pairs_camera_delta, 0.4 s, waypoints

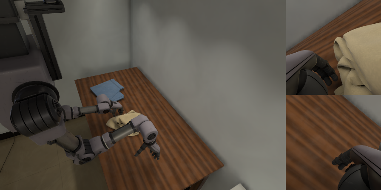R 11 332 934, -46 80 39, 77 14 62, 96, tips 15 -12 123, 26 106 124, 5 106 125, -16 106 122, -40 102 103. L -200 155 1321, -4 77 64, -75 40 -53, 40, tips 15 -19 125, 23 -74 125, 5 -75 125, -13 -74 122, -34 -75 110. Base. Camera 1015, 4 -77 -64

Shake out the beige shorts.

R: thumb thumb_x=+0 thumb_y=+0 thumb_z=+0 index index_x=+0 index_y=+0 index_z=+0 middle middle_x=+0 middle_y=+0 middle_z=+0 ring ring_x=+0 ring_y=+0 ring_z=+0 little little_x=+0 little_y=+0 little_z=+0 | L: position x=+0 y=+7 z=+6 rotation rx=+0.1 ry=+0.0 rz=+0.0 thumb thumb_x=+0 thumb_y=+0 thumb_z=+0 index index_x=+0 index_y=+0 index_z=+0 middle middle_x=+0 middle_y=+0 middle_z=+0 ring ring_x=+0 ring_y=+0 ring_z=+0 little little_x=+0 little_y=+0 little_z=+0
